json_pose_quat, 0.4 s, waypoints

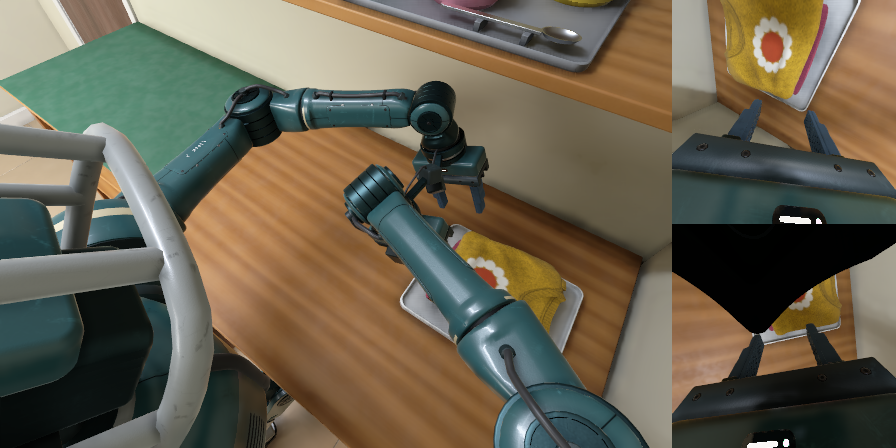R 478 56 983, 50 -19 -84, 41 -81 43, 60. L 598 123 984, 30 -32 -90, -41 81 -42, 61. Base. Camera 197 -136 1492, 28 52 -81, 88 -48 -1
{"right": {"position": [0.478, 0.056, 0.983], "rotation": [0.168, 0.924, 0.262, 0.223], "gripper": 0.060}, "left": {"position": [0.598, 0.123, 0.984], "rotation": [0.111, -0.238, 0.945, -0.195], "gripper": 0.061}, "base": [0.000, 0.000, 0.000]}

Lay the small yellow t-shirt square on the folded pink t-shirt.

{"right": {"position": [0.455, 0.053, 0.985], "rotation": [0.161, 0.915, 0.282, 0.240], "gripper": 0.072}, "left": {"position": [0.570, 0.133, 0.987], "rotation": [0.120, -0.253, 0.938, -0.203], "gripper": 0.071}}
